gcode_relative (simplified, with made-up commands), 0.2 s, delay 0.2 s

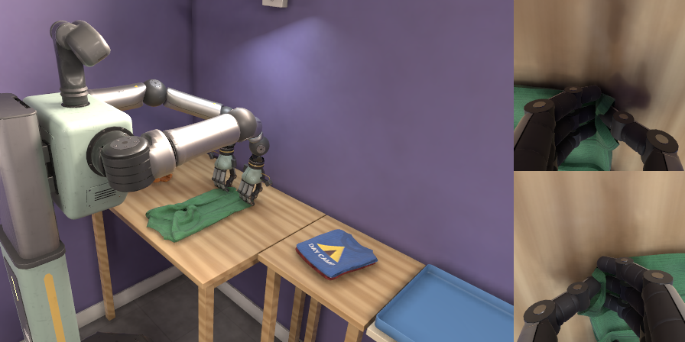R 646 -69 18, -6 7 -100, -100 -2 6, 1, tips 0 -7 142, 23 7 145, 0 11 145, -23 7 145. L 636 74 17, -6 -7 -100, 100 4 -7, 1, tips 0 9 142, 23 -8 144, 0 -10 144, -23 -9 145. Base. Camera -309 -1030 788, 65 63 -43, 72 -69 6

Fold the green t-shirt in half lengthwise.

T1 G91 G1 X-3.2 Y-0.1 Z10.1 A0.2 B-1.1 C0.0 S0.0
T1 M100 (index) 0.0 -0.9 0.1
T2 G91 G1 X-2.0 Y-0.1 Z10.5 A-0.3 B-1.2 C-0.4 S0.5
T2 M100 (thumb) 0.0 -1.0 0.0
